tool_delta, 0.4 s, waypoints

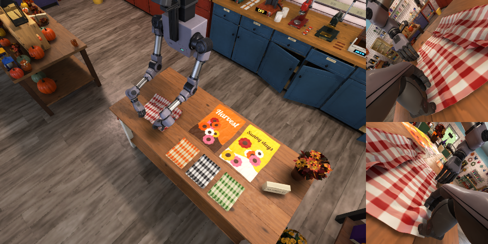R -375 1478 1085, -8 99 -14, 77 -3 -64, 34, tips 14 20 124, 23 70 125, 5 69 125, -13 68 122, -32 68 109. L -199 1478 933, -12 99 -10, 76 3 -65, 35, tips 14 -19 125, 22 -69 125, 5 -69 125, -13 -68 122, -33 -71 109. Base. Camera 1494, 0 83 56, 100 0 0

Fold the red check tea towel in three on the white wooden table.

R502507502499500500488t501506500i500494500m500492500r501490500l502493500 L501492502501500500485t501492500i500508500m500508500r501510500l502508500 B500500500
